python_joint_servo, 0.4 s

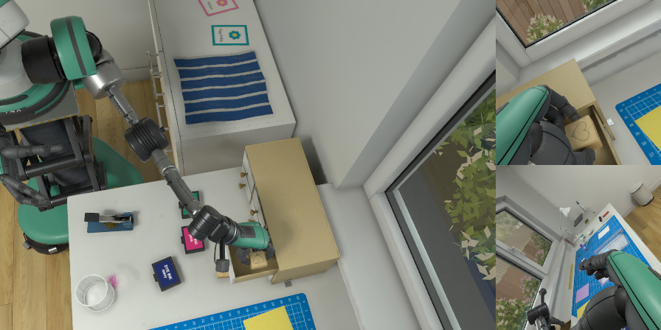R joints 126 34 -92 136 -154 73 6, 454 94 422, 44 90 -7, 89 -45 -8, 96, tips 15 -12 123, 21 106 124, 4 106 125, -13 107 122, -28 104 102. L joints 76 19 -5 47 -24 -83 72, 719 494 177, 26 9 -96, -12 -98 -12, 23, tips 15 -20 124, 15 -72 125, 6 -45 63, -10 -42 56, -22 -42 51. Torso joints 180. Camera 951 280 1224, -42 24 -88, 36 93 9
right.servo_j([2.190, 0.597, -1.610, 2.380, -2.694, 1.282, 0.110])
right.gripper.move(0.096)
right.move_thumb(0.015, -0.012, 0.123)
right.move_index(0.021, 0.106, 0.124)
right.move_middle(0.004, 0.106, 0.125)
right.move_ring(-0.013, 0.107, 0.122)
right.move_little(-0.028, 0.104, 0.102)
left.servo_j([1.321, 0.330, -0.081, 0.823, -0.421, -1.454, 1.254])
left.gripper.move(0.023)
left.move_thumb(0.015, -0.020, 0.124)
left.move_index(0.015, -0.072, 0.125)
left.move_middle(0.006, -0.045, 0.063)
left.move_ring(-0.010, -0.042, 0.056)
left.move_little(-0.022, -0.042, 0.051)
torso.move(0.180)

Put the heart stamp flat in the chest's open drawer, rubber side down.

left.servo_j([1.299, 0.329, -0.078, 0.804, -0.427, -1.425, 1.282])
left.gripper.move(0.008)
left.move_thumb(0.016, -0.034, 0.121)
left.move_index(0.016, -0.059, 0.122)
left.move_ring(-0.010, -0.042, 0.057)
left.move_little(-0.021, -0.041, 0.051)
